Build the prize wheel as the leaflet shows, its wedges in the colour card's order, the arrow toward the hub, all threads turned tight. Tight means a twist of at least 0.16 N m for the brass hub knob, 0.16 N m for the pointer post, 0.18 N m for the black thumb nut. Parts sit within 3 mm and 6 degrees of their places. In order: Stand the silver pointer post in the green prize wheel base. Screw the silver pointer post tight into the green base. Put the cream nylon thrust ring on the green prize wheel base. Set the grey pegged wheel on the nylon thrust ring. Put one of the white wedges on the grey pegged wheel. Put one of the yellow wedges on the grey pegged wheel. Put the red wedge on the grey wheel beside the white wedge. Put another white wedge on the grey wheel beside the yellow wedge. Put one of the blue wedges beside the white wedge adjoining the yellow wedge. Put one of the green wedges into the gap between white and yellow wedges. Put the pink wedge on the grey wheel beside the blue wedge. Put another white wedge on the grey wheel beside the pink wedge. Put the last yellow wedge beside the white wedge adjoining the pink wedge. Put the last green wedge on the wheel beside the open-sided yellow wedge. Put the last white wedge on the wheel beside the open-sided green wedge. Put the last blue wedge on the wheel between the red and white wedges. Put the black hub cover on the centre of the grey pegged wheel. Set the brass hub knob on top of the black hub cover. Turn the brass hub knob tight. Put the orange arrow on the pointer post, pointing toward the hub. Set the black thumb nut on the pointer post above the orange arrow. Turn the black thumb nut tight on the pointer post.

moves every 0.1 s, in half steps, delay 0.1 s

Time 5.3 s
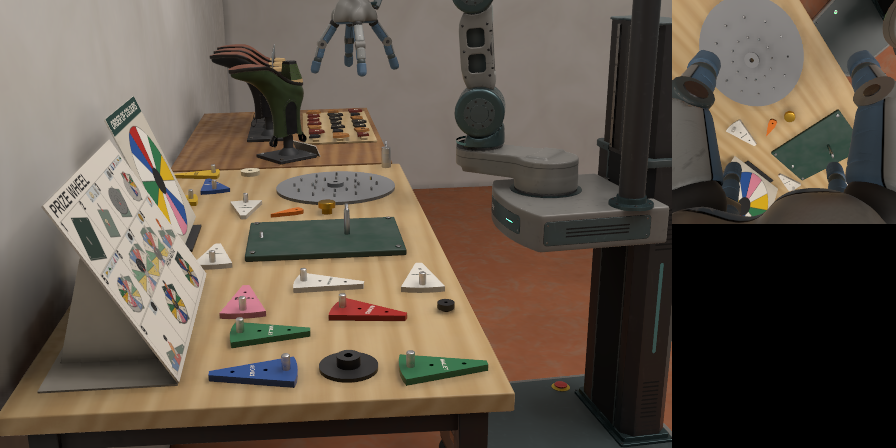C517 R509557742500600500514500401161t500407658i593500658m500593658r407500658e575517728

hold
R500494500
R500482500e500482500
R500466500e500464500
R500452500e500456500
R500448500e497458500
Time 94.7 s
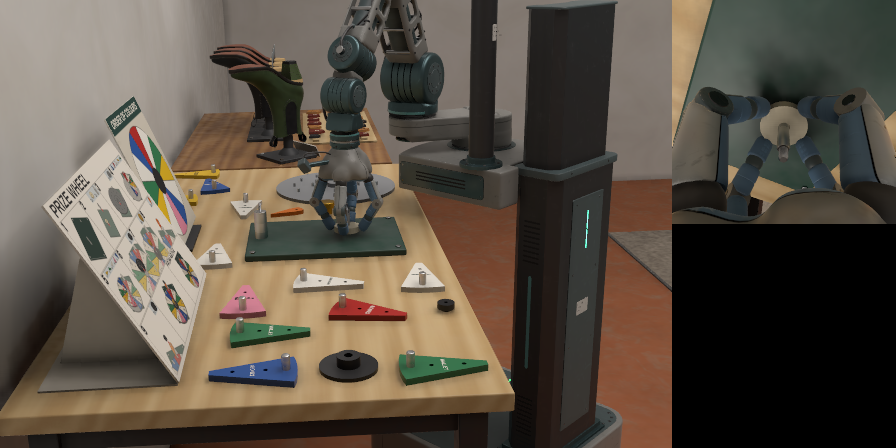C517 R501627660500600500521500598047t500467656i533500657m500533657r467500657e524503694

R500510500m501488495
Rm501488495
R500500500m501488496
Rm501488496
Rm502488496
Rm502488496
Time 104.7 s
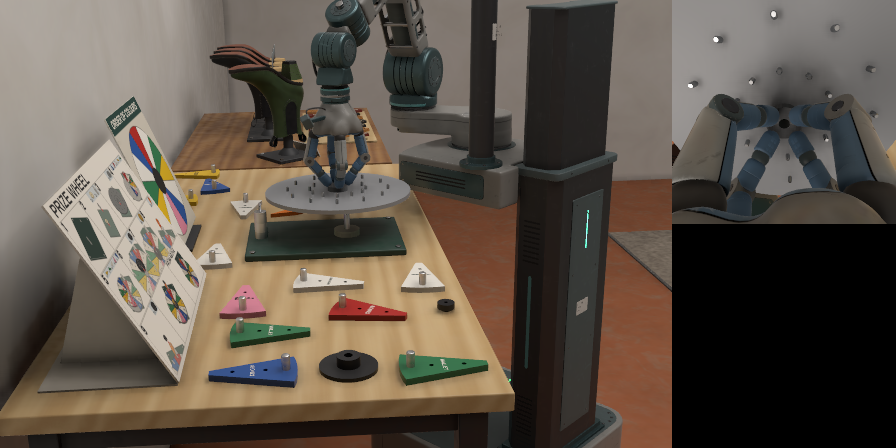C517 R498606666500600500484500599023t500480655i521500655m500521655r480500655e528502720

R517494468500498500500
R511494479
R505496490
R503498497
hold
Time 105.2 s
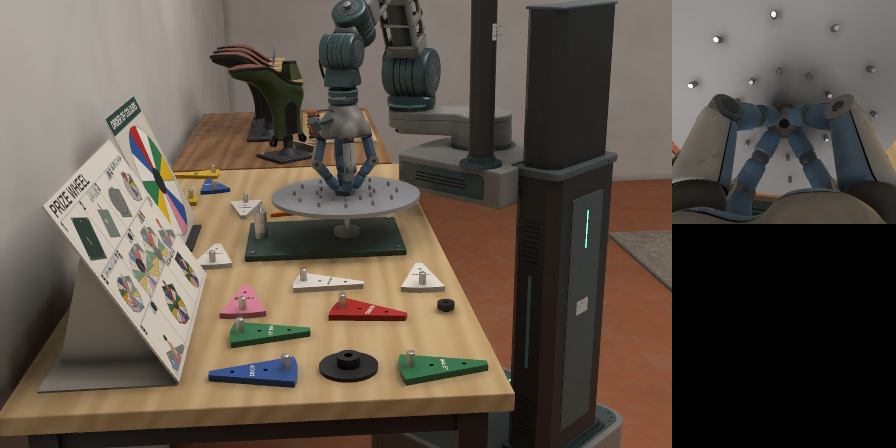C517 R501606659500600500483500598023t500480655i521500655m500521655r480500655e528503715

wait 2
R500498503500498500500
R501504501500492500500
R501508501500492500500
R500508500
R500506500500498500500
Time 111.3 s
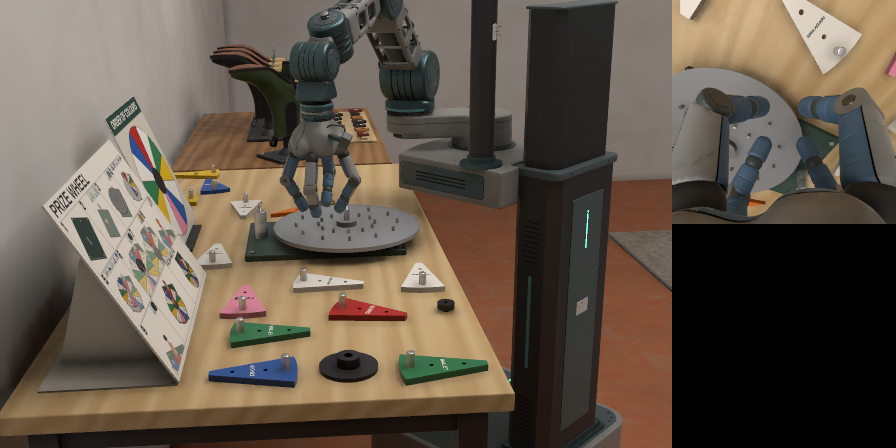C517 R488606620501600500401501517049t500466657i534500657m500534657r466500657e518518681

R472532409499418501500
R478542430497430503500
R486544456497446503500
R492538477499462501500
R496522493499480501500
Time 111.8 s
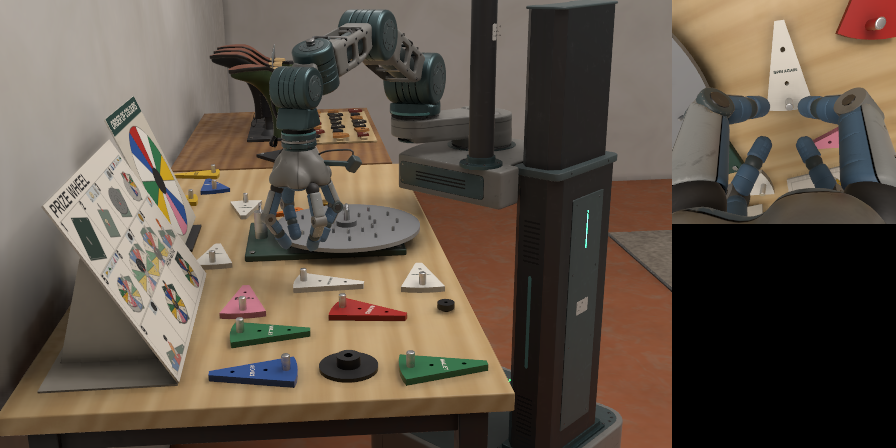C517 R481615599500600501413501450049t500466657i534500657m500534657r466500657e514535661

hold
R501500501
hold
Rt500506500i495500500m500495500r506500500
R500500500t500512500i489500500m500489500r512500500
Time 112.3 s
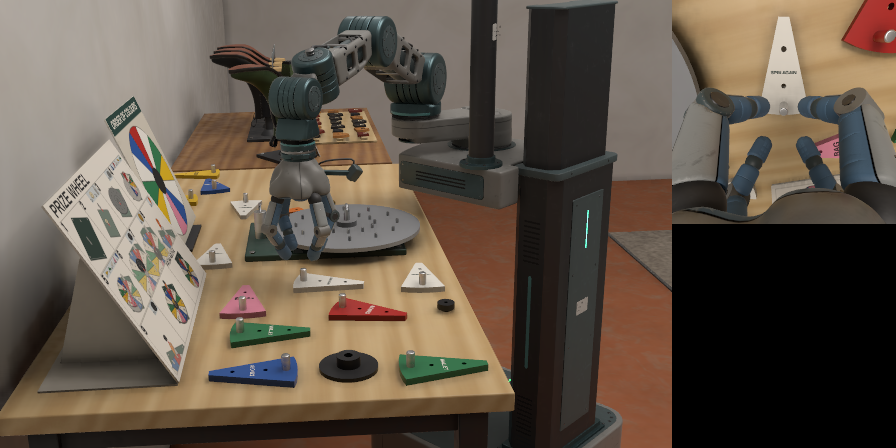C517 R481618598500600500418500442049t500466657i534500657m500534657r466500657e513536660

R500504500i489500500m500489500r511500500
R500506500t500505498i491500497m500492497r508500497
R501508501t500502500i497500500m500497500r503500500
R501510501t500505498i493500497m500493497r508500497
R500512500t500512496i485500494m500485494r515500494
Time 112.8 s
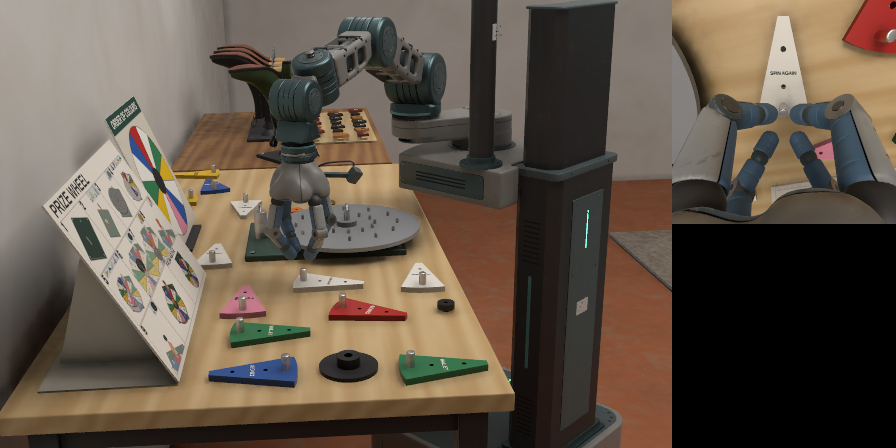C517 R481619598500600500418500443026t500477657i522500656m500522656r478500656e513537660

R500512500t500501500i499500500m500499500r501500500
R500514500t500503499i495500498m500496498r504500498
R501526501t500493503i509500504m500508504r491500504
R500536500
R500532500
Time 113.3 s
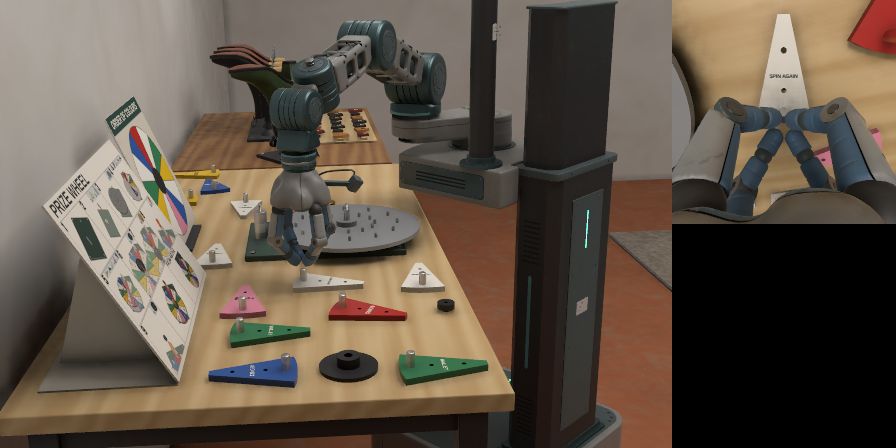C517 R481624598500600500418500443014t500483655i515500654m500516654r485500654e513539659

R500520500i503500502m500503502
hold
hold
hold
Rt500505500i495500500m500495500r504500500
hold
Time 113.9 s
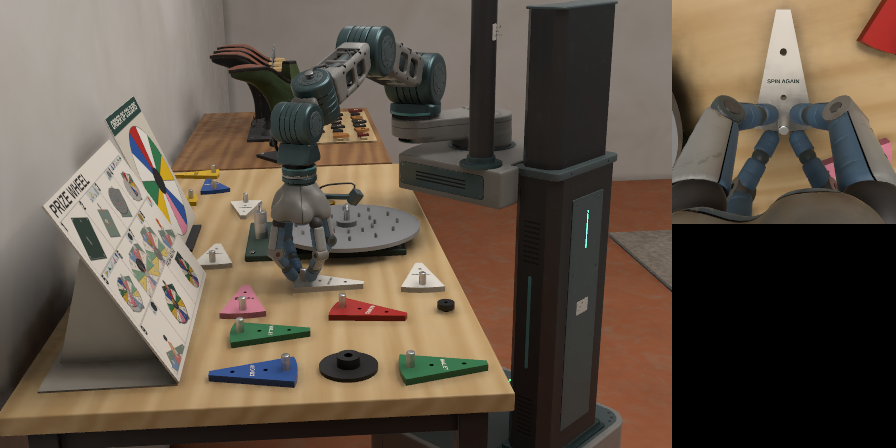C517 R481629598500600500418500443025t500478657i522500658m500522658r479500657e513541659

Rt500505500i495500500m500495500
Rt500505500i495500500m500495500r504500500
Rt500505500i495500500m500495500r504500500
Rt500505500i495500500m500495500
Rt500501500i494500500m500499500r504500501
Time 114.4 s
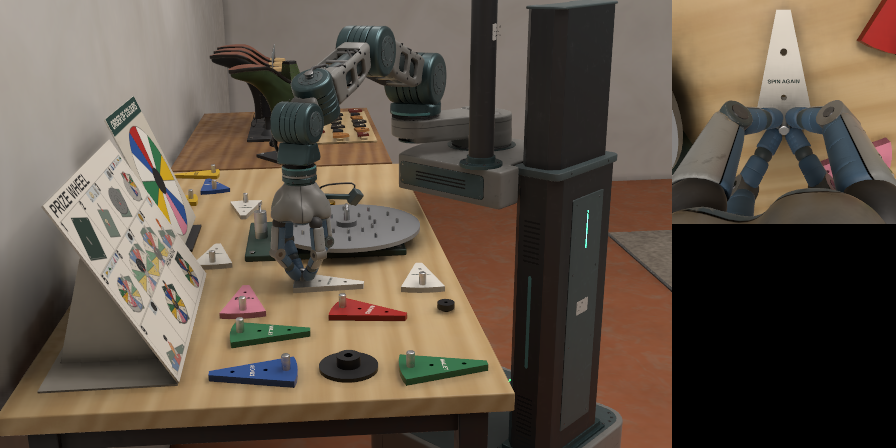C517 R481629598500600500418500443011t500486658i515500658m500515658r484500657e513541659

Rt500502499i498500499m500497499r501500500
R500502500t500507496i491500494m500489494r508500495
Rt500512493i483500489m500481489r516500490
Rt500514492i479500487m500478487r520500488
hold
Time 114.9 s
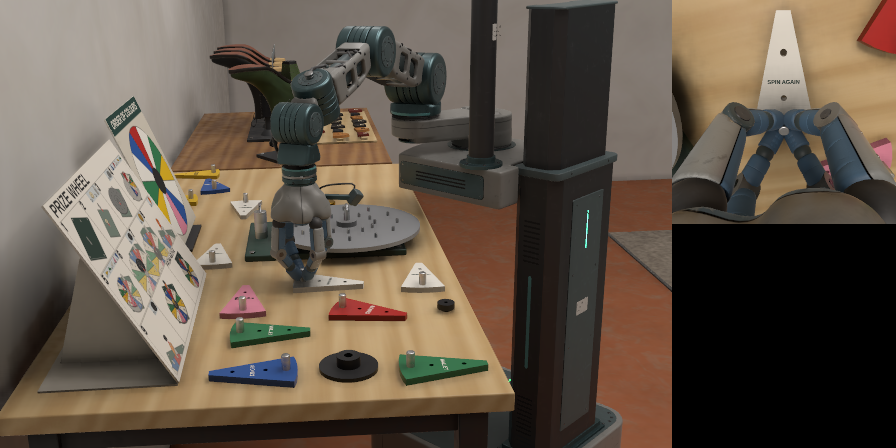C517 R481629598500600500418500443007t500488657i512500657m500513657r486500657e513541659

R501488501
R500470503
R498452516500504500500
R495442541500508500500e497462544
R489446573500510500500
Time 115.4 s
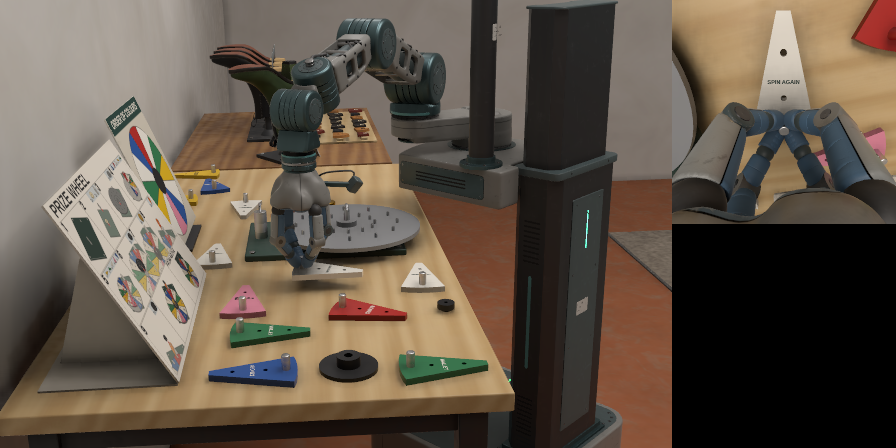C517 R481622600500600500417500444007t500488657i512500657m500513657r487500656e513537661

R487460603500512500500
R485474618501514499500
R485486627501514499500
R483492628501514499500
R483496628500514497500
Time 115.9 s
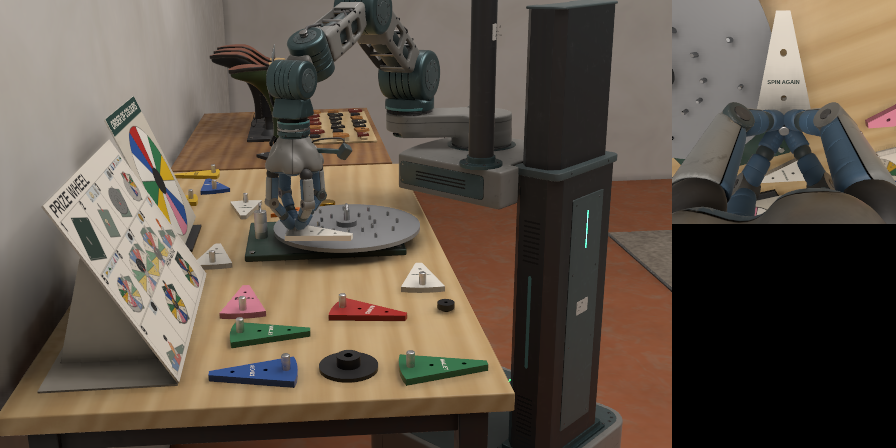C517 R477614629499600500411499454007t500488657i512500657m500513657r487500656e512523684

R485498627500514497500
R483500628500514500500
R485500618500512500500
R487500606501510499500
R488500583501508499500
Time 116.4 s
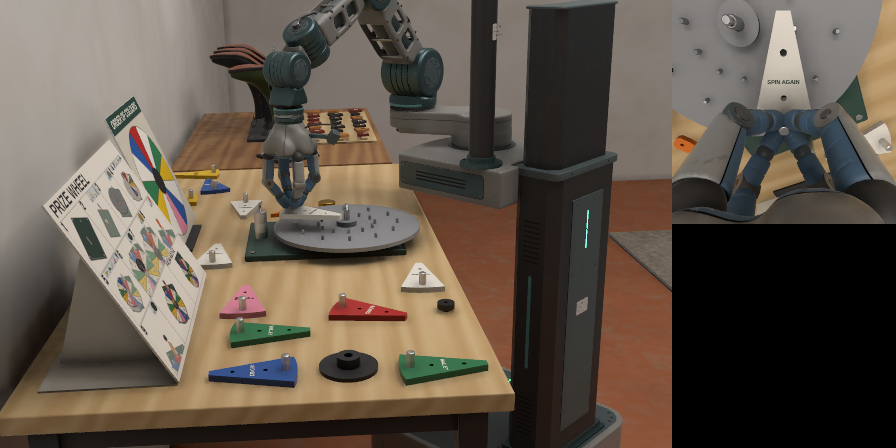C517 R473614662499600499406499465007t500488657i512500657m500513657r487500656e514513708

R491500561501506499500
R495502541501506499500
R498502524
R498502513
R500500506
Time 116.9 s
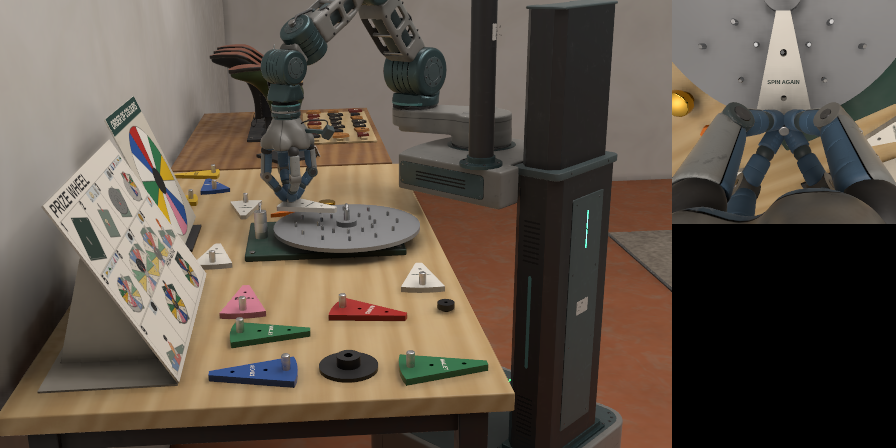C517 R472614674500600500405500470007t500488657i512500657m500513657r487500656e515510718

hold
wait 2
R499502499
R499506499
R499510499
R500510500
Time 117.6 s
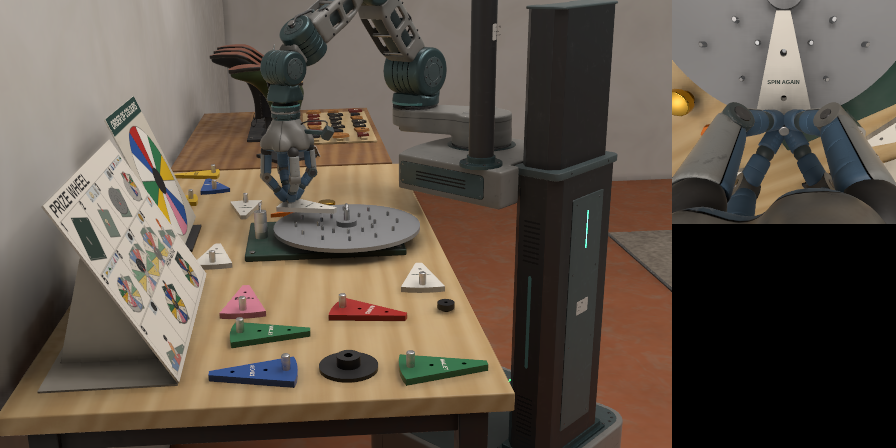C517 R472615675500600500405500470007t500488657i512500657m500513657r487500656e514511717

R500510500
R500510500
R500510500
R500510500
R501510501
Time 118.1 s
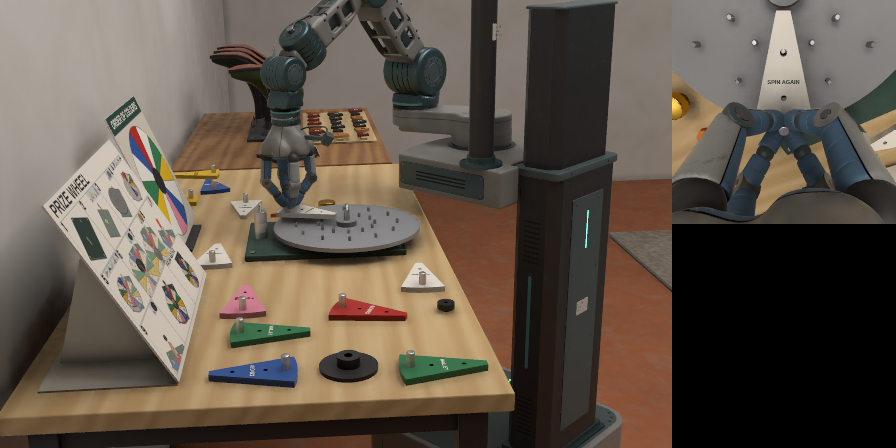C517 R471618675500600500405500470007t500488657i512500657m500513657r487500656e513512717

R501510501
R500508500
R500506500
hold
hold
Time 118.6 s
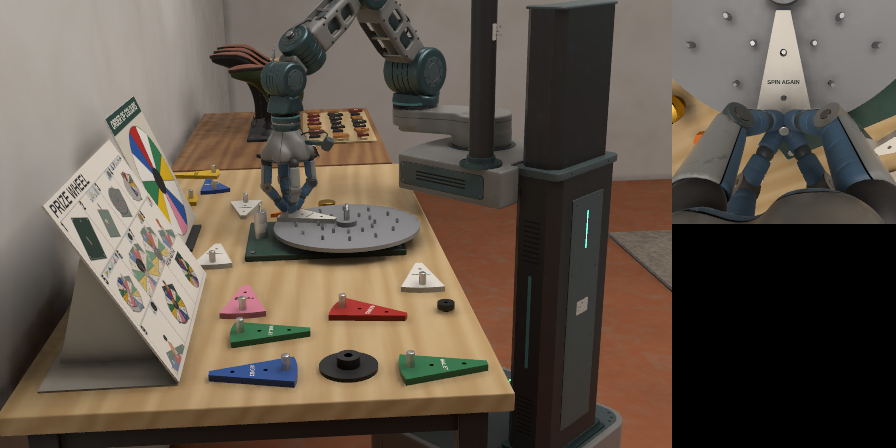C517 R471620675500600500405500470007t500488657i512500657m500513657r487500656e513513716

Rt500511494i483500490m500482489r516500490
Rt500505498i493500496m500492496r507500496
Rt500499500i501500500m500501500r499500500
Rt500497500i503500500m500503500r497500500
Rt500495500i504500500m500505500r496500500
Rt500492500i508500500m500508500r492500500
Rt500493500m500506500r494500501
hold
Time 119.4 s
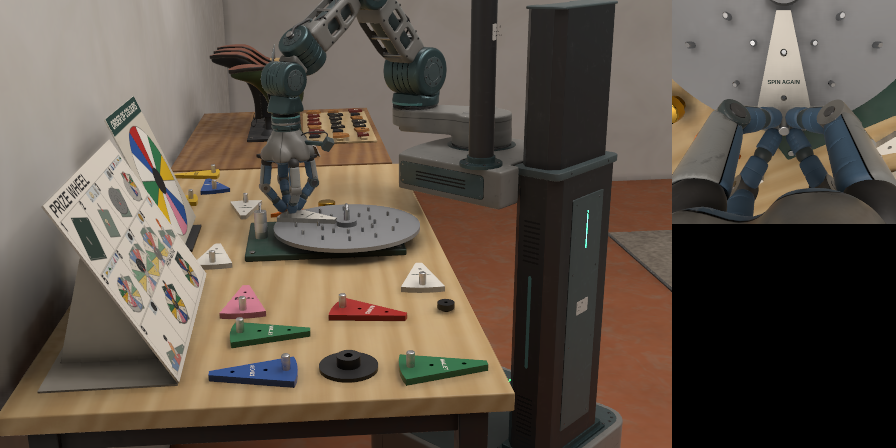C517 R472620675500600500405500470017t500482657i517500657m500518658r482500657e513513716

R500498500
R500484500
R500466500501502501500
R497444506500514503500
R495428515501528501500
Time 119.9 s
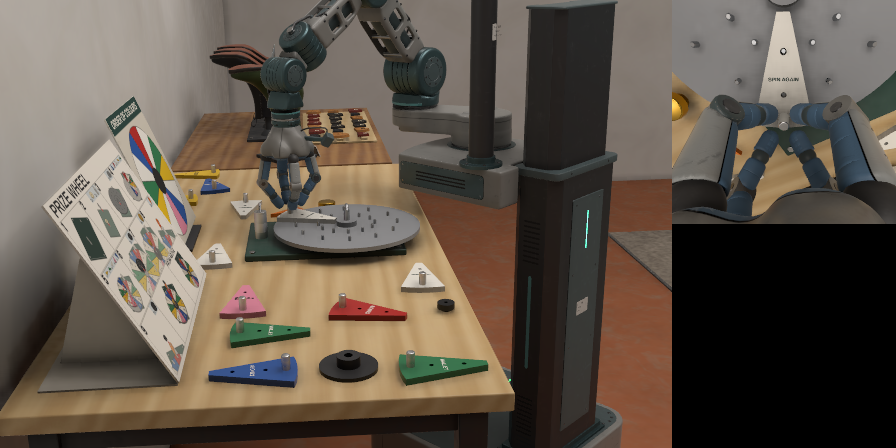C517 R471617675500600500404500470026t500478657i522500657m500522658r478500657e514511717

R485426536503540503500
R474432557503546503500
R462446582501550504500
R453460599501552504500
R450476607503554506500
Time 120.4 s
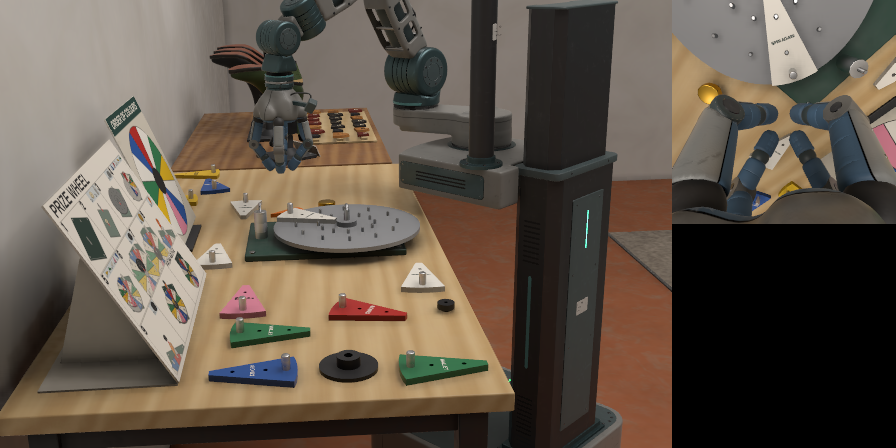C517 R466599687497600502400497506026t500478657i522500657m500522658r478500657e519505727

R449488609503556506500
R450496610501556507500
R449498612501556507500
R450500613501556507500
R449500612500556508500e485514542
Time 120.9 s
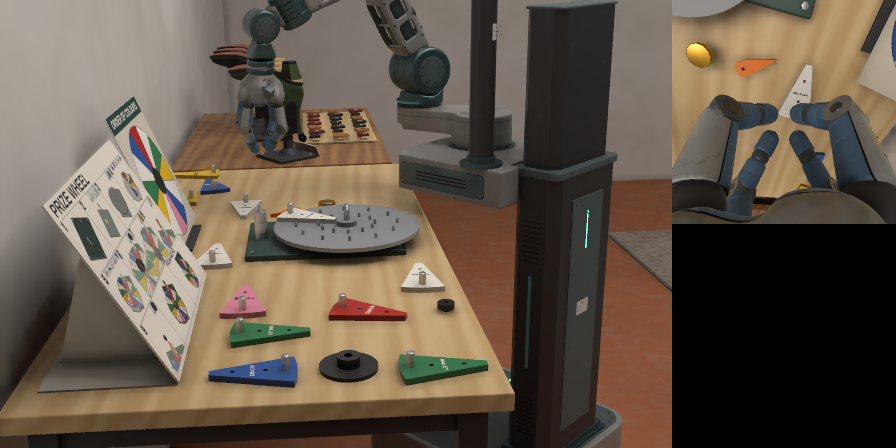C517 R453596716494600505416492554026t500478657i522500657m500522658r478500657e518504739

R449500612500556508500
R449500612500554508500
R449500609498554510500
R450500610498556510500
R450498613498556510500
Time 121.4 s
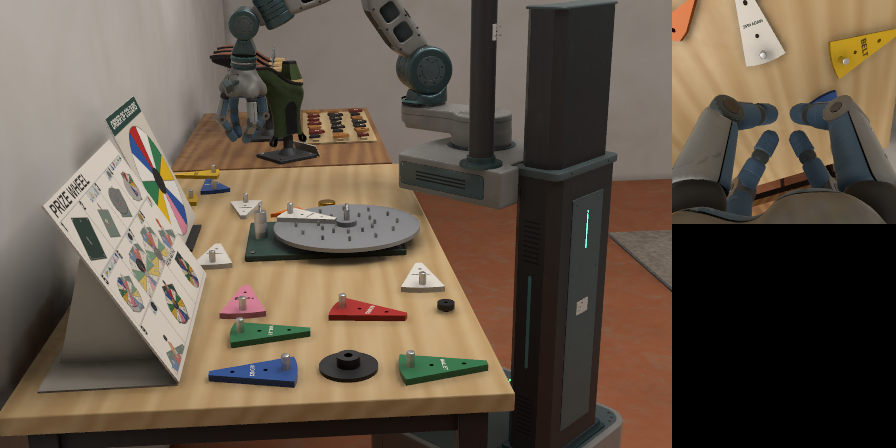C517 R439596746490599508455488588026t500478657i522500657m500522658r478500657e513508749

R449500609498554510500
R449502609497554511500
R449502612497554511500
R449508612498554513500
R449518606498554513500
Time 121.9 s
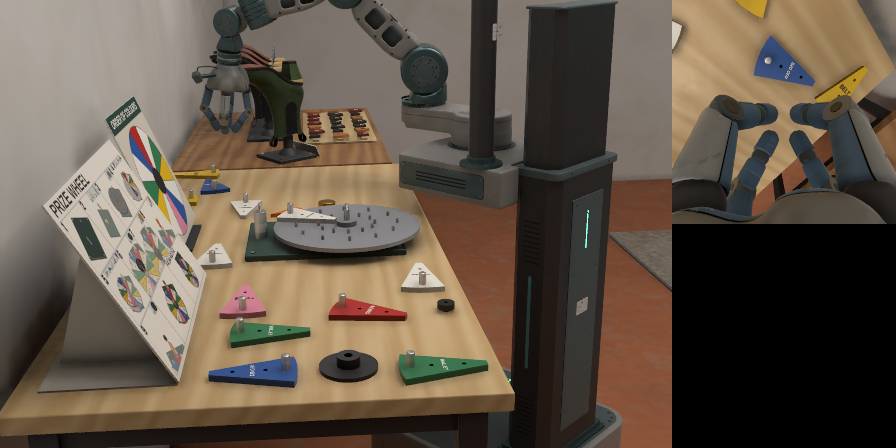C517 R426596776487599511505489599026t500478657i522500657m500522658r478500657e503515759

R453532599495552513500
R458548589495550513500
R467562570497546511500
R476572545497540511500
R485566525498532510500
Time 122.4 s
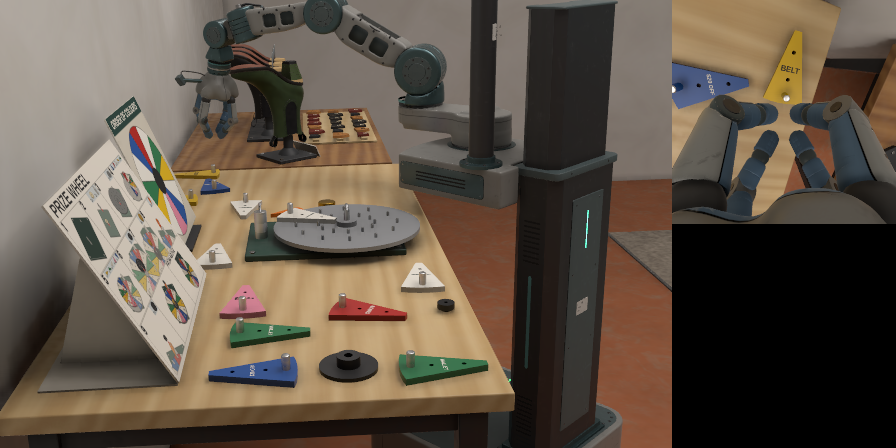C517 R414606801484598514551496586026t500478657i522500657m500522658r478500657e492530769

R494552511498524507500
R497530500498512504500
R499512499500504503500
hold
hold
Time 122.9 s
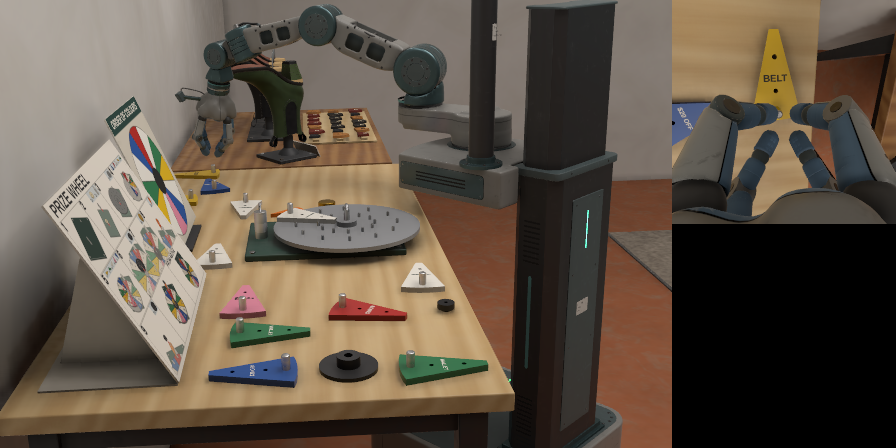C517 R412617805482597516567500575026t500478657i522500657m500522658r478500657e490536771

R499516499
R497534497
R497544497
R499542499
R500532500
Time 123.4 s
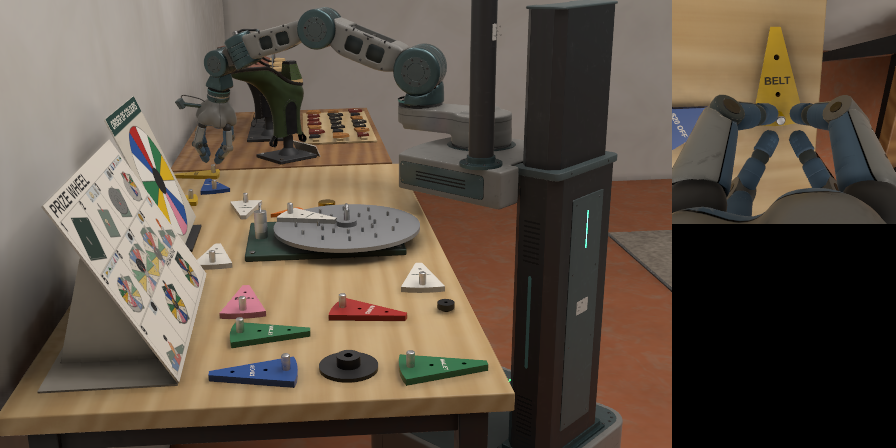C517 R412623804482597516566500575026t500478657i522500657m500522658r478500657e489538771

R500520500
R500508500
hold
hold
hold
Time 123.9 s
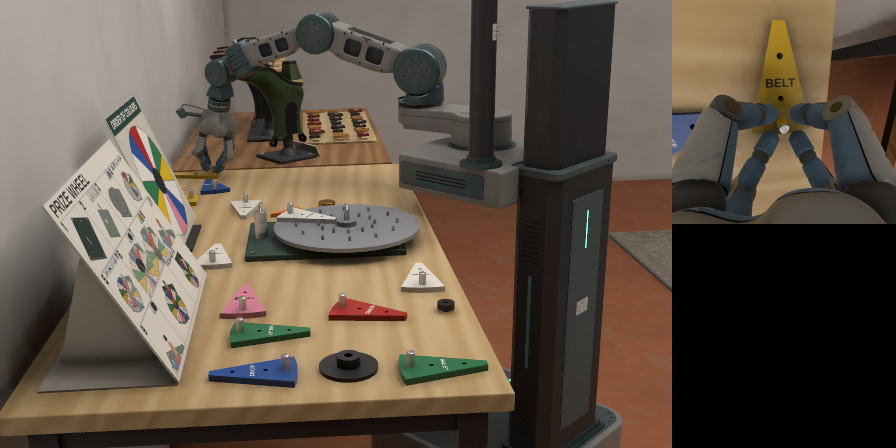C517 R412628804481597516566500575026t500478657i522500657m500522658r478500657e488541771

Rt500504500i495500500m500495500r505500500
hold
Rt500504500i495500500m500495500r505500500
Rt500504500i495500500m500495500r505500500
Rt500504500i495500500m500495500r505500500
Rt500504500i495500500m500495500r505500500
Rt500504500i497500500m500494500r501500500
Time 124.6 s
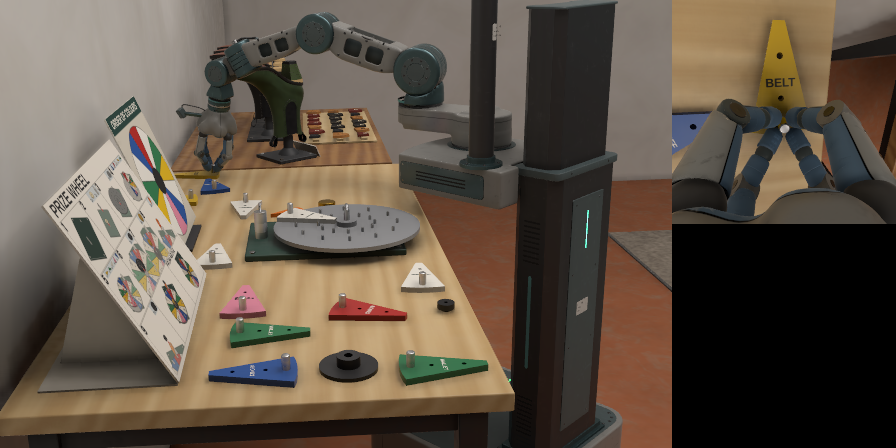C517 R412628804482597516566500575013t500484657i515500658m500515658r485500658e488541771

Rt500504500i500500499m500500499
Rt500502499i493500497m500494497r507500497
Rt500507496i485500492m500486492r515500492
Rt500511492i478500487m500478487r522500487
Rt500512493i478500487m500477487r522500487
R500490500m500478487
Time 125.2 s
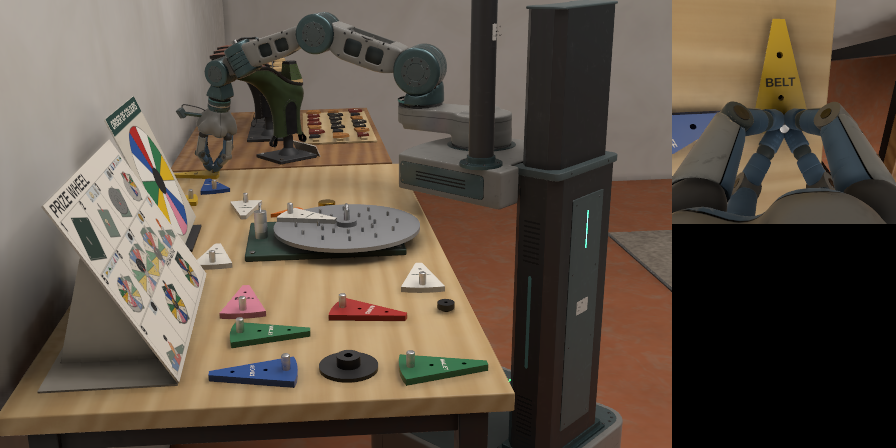C517 R412628804482597516566500575007t500487656i513500657m500513657r487500657e488541771

R501472499
R512456489e518470499
R526448472
R545446455
R564450434
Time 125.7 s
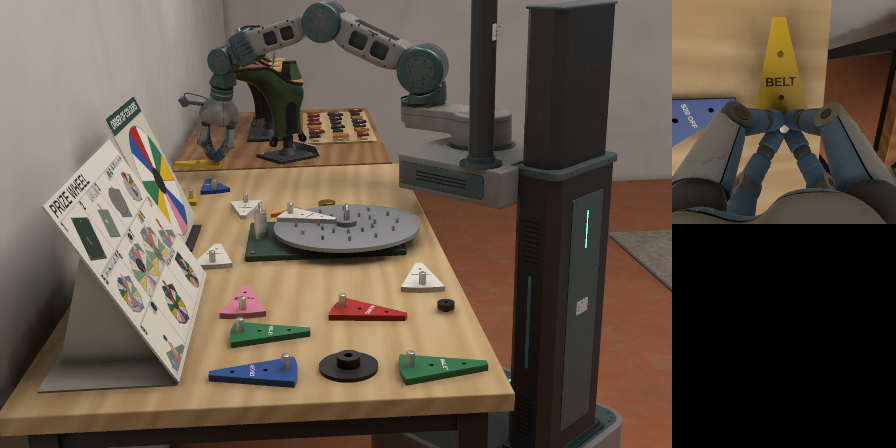C517 R416619801481597516566500575007t500487656i513500657m500513657r487500657e492534770

R577458422
R585464418
R585468415
R586470413
R586472413
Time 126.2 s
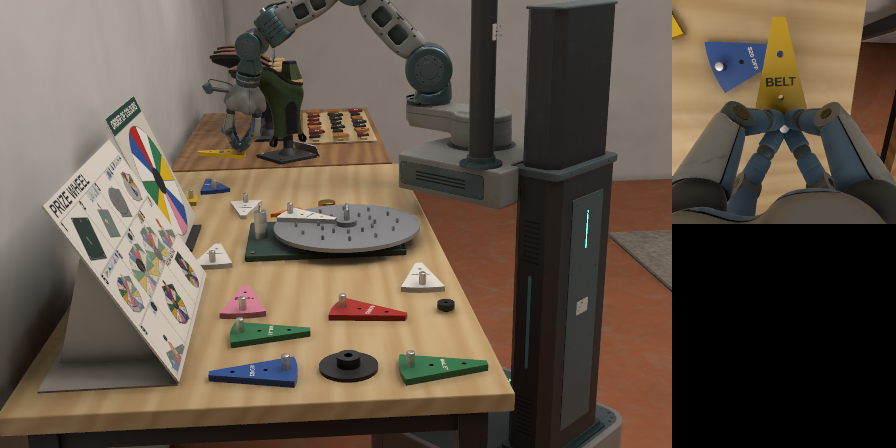C517 R436609779481597517566500575007t500487656i513500657m500513657r487500657e509512762

R586474416
R577476422
R567480431
R553484445
R539488460
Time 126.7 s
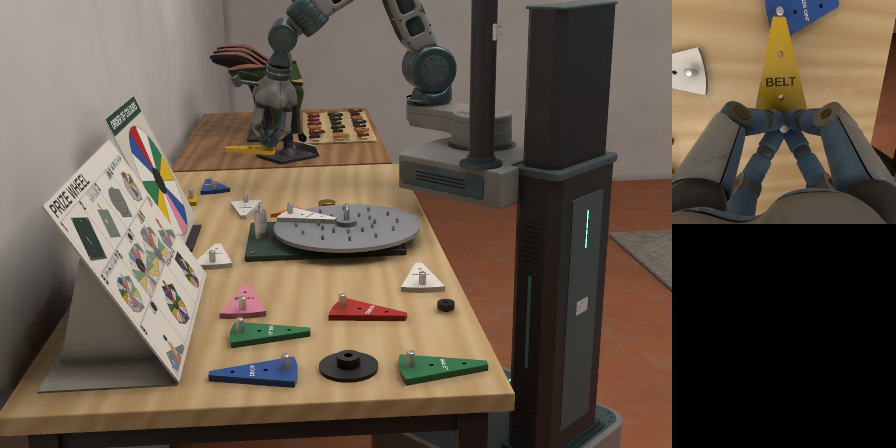C517 R456602759481597517566500575007t500487656i513500657m500513657r487500657e528501755

R525492474
R515496483
R509498492
hold
R501498499499500499500
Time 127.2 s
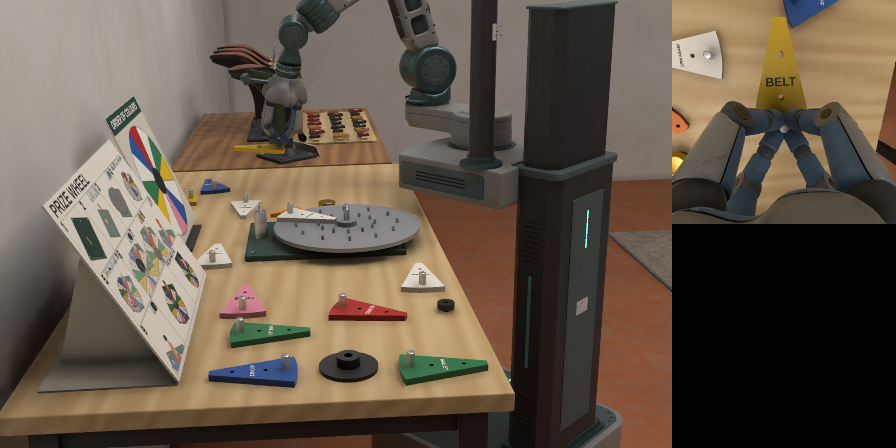C517 R461601754481597516566500575007t500487656i513500657m500513657r487500657e533499753

hold
R500500500
B496500500
B483500500
B468500500
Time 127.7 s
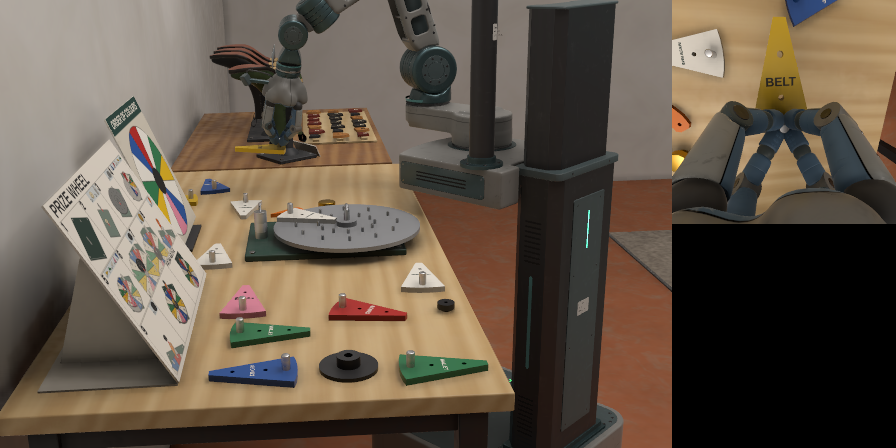C517 R462601753482597516566500575007t500487656i513500657m500513657r487500657e533499753

B457500500
B455500500
B460500500
B473500499
hold
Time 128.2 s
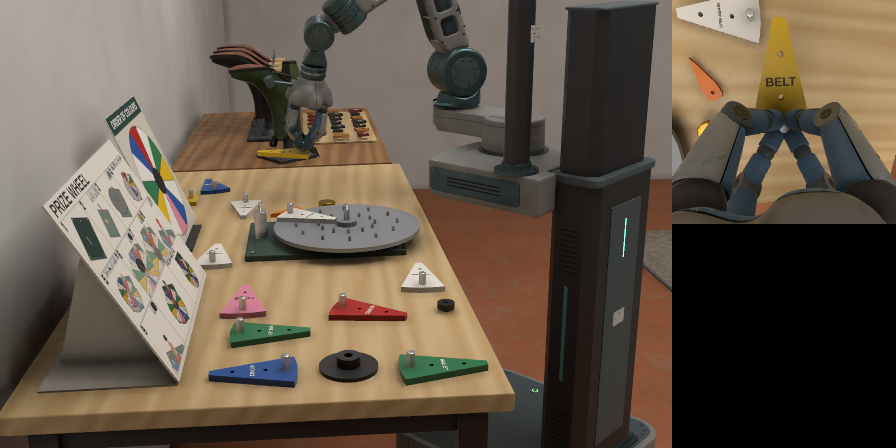C517 R478600737482597516566500575007t500487656i513500657m500513657r487500657e548499738

R496502504
hold
hold
hold
hold
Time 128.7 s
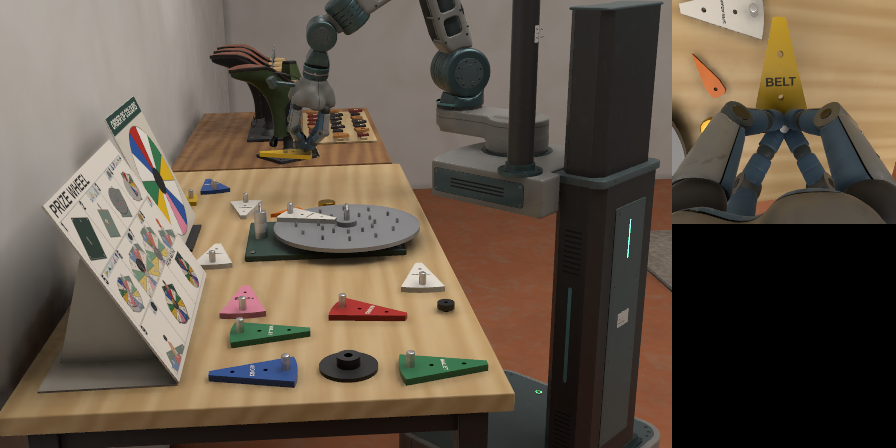C517 R478601737482597516566500575007t500487656i513500657m500513657r487500657e550499736

hold
hold
R509500483500484500500
R519500465500466500500
R530498444500448500500
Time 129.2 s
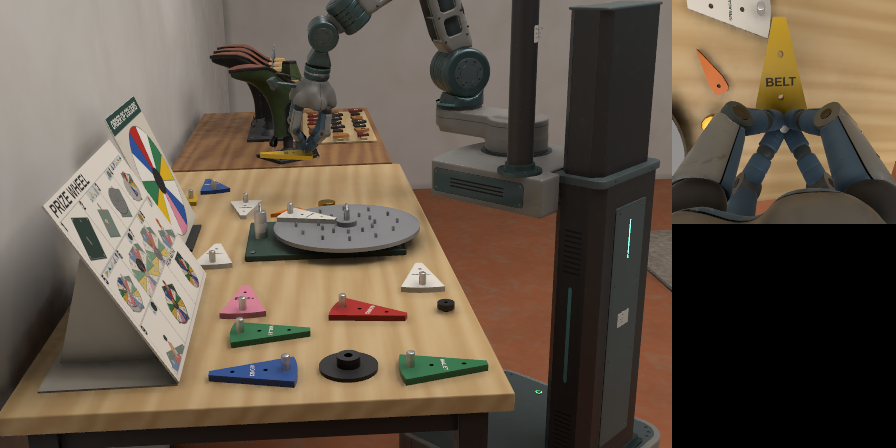C517 R479601734481597514560500580007t500487656i513500657m500513657r487500657e551499736

R538498429500432500500
R546502412500416500500
R552506401500406500500
R554512397500404500500
R551520400499406499500
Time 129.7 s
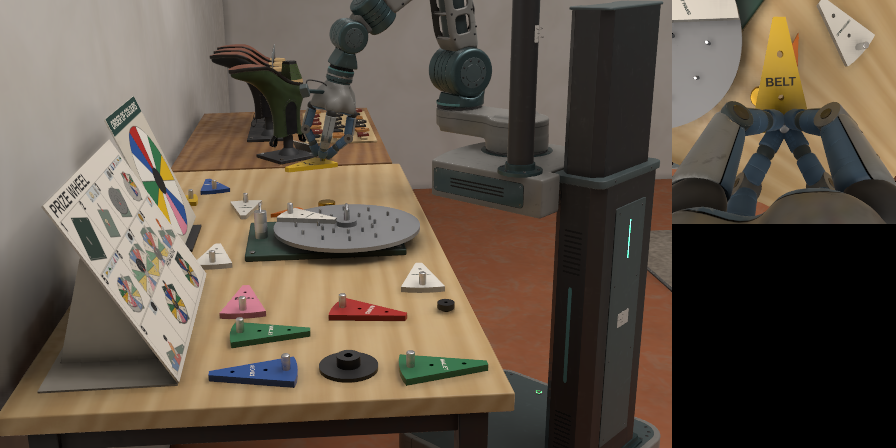C517 R491602712476597499493499600007t500487656i513500657m500513657r487500657e560497736

R544532415499414499500
R535540435499426499500
R521540458499446499500
R511534479499462499500
R504526493497476500500
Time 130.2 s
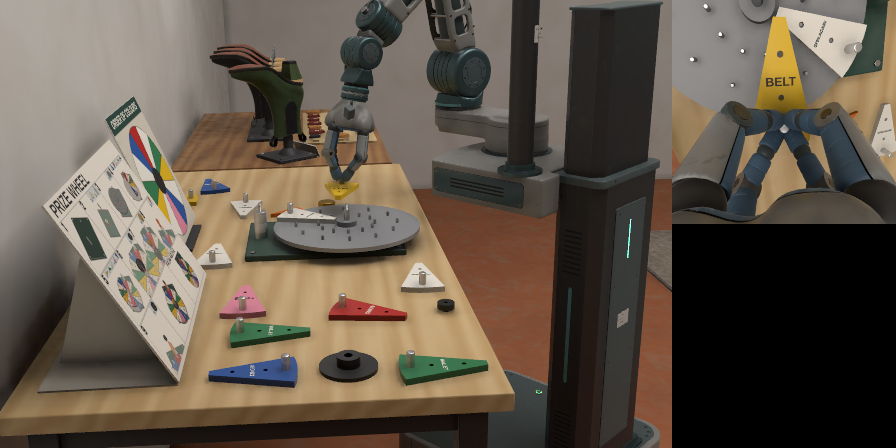C517 R500611694482597484433500574007t500487656i513500657m500513657r487500657e556497732

R501516499497486500500t500511494i479501487m500478486r521501487
R500506500500494500500i479501487r521501487
Ri479501488r521501488
R500500500i479501488r521501487
Ri479501488r521501487
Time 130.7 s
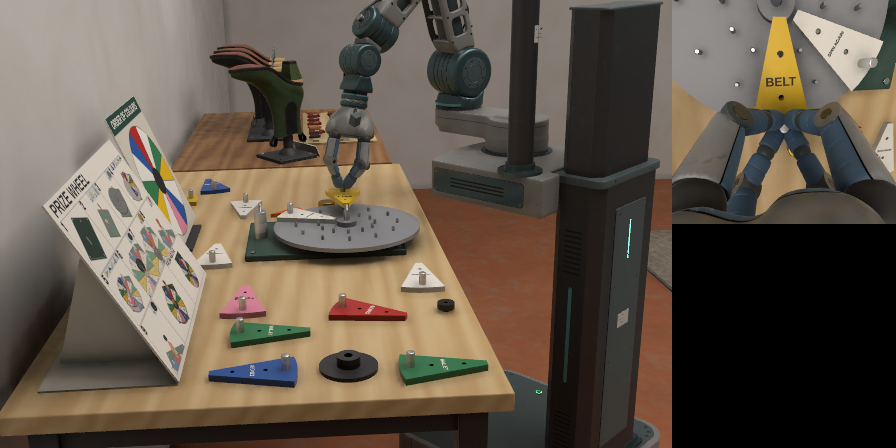C517 R500614693484597482426500568007t500487656i513500657m500513657r487500657e553498731

Ri479501487r521501487
R500502500501500499500i479501487r521501487
R499506499506500497500i479501488r521501488
R499508499509502497500i479501488r521501488
R497508500507502499500i479501488r521501487
Ri479501488r521501487
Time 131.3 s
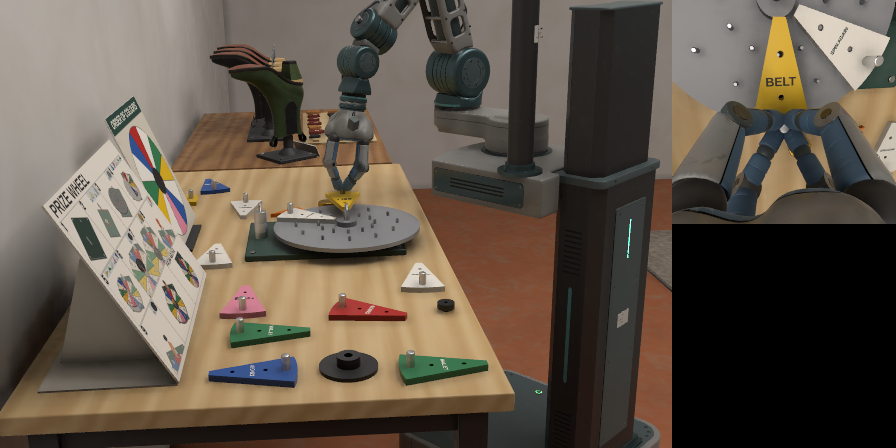C517 R500615693485598486427498568007t500487656i513500657m500513657r487500657e552499729

R500502500i479501487r521501487
Ri479501487r521501487
Ri479501488r521501488
Ri479501488r521501488
R500500500i479501488r521501488
R500504500i479501488r521501487
R500506500i479501488r521501487
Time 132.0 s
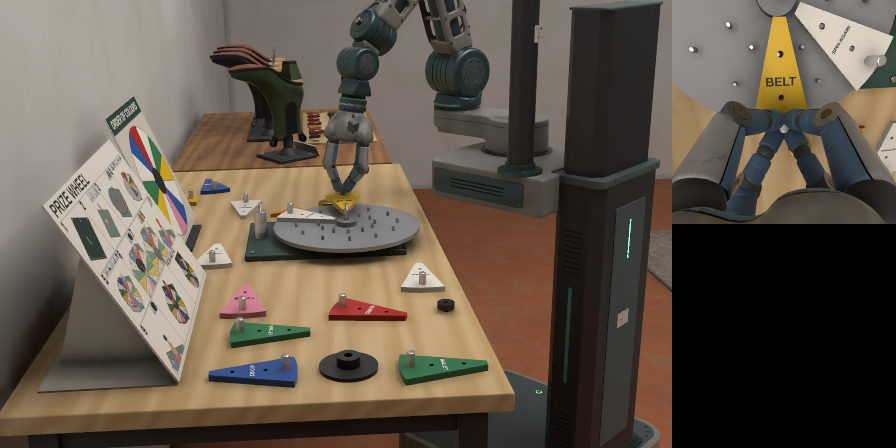C517 R500616693485598487427498568007t500487656i513500657m500513657r487500657e551499728

R500508500i479501488r521501487
R500508500i479501487r521501487
R500508500i479501487r521501487
R500508500i479501488r521501488
R500508500i479501488r521501488
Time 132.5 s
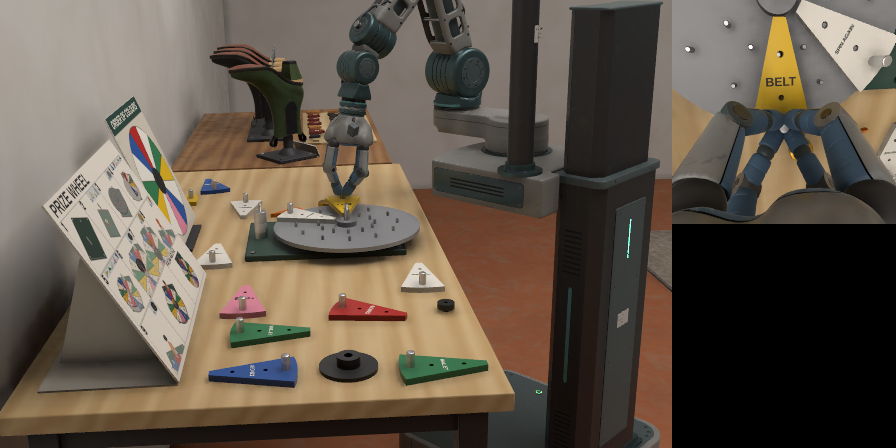C517 R500618693485598487427498568007t500487656i513500657m500513657r487500657e549500727

R500508500i479501488r521501487
R500508500i479501488r521501487
Ri479501488r521501487
Ri479501487r521501487
R501500501i479501488r521501488
